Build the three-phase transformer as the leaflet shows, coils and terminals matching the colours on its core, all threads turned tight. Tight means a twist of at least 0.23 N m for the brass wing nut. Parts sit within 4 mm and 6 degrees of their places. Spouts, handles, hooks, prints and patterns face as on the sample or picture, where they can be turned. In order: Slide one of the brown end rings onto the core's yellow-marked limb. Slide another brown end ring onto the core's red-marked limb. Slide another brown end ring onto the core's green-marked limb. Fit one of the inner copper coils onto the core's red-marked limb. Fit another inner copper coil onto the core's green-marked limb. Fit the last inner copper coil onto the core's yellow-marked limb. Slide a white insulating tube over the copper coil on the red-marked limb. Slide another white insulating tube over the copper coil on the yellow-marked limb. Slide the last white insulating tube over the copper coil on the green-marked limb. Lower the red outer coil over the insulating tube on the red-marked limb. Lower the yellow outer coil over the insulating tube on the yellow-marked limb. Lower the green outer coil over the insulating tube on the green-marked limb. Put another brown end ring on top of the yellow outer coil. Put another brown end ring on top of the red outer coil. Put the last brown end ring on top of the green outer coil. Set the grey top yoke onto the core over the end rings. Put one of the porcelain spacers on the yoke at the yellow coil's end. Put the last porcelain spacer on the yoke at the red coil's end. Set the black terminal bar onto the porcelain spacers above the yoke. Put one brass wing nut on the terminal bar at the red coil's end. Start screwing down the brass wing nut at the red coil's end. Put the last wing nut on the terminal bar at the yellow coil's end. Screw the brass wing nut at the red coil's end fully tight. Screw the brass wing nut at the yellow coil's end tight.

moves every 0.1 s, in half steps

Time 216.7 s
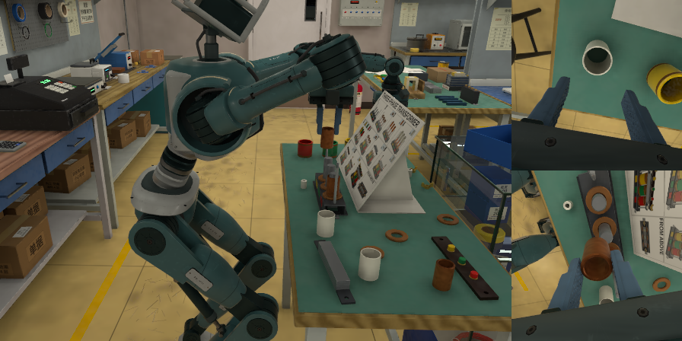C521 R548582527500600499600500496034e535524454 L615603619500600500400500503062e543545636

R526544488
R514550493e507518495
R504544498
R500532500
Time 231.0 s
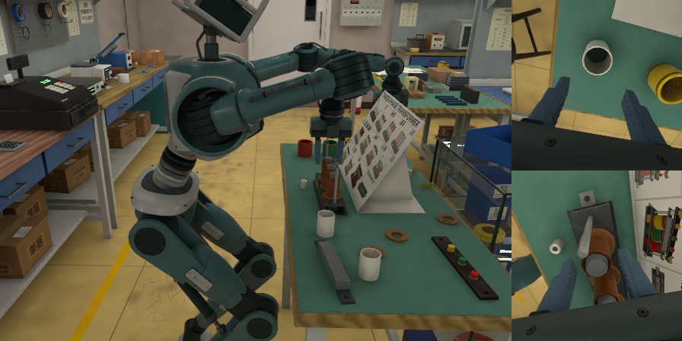C521 R551606540500600499600500496050e544533468 L616603619500600500400500503062e543545636

R501442498
R501430493
R501430480e478466476
R501442464500496500513
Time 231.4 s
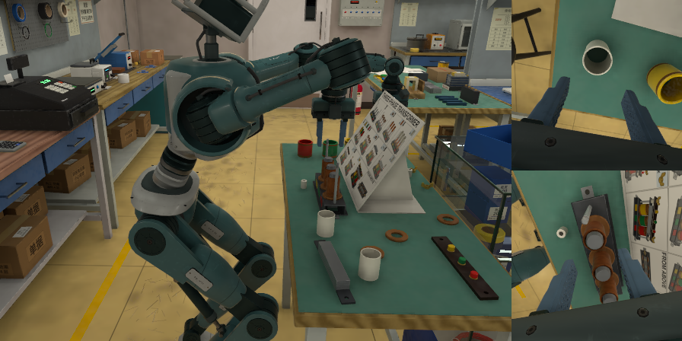C521 R551591537500600499600500497050e541527465 L616603619500600500400500503062e543545636

R502462449500494500500
R502484433500492500500
R502506418500490500500
R498522407499488502500
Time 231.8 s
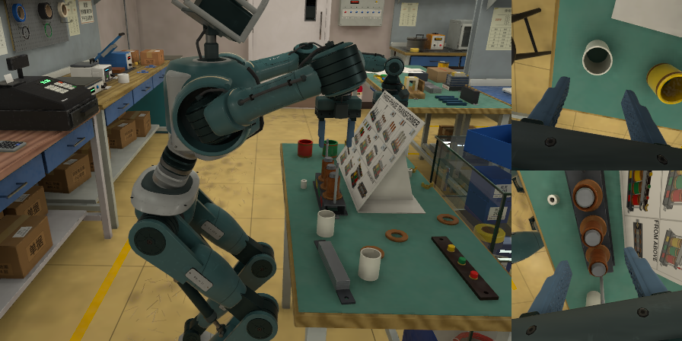C521 R552589521500600500600500504063e535527451 L615603619500600500400500503062e543545636

R492530401499488502500e456528413
R484532402500488500500e447528415
R475532403500488500500e438534415
R469534407499488502500e434538423
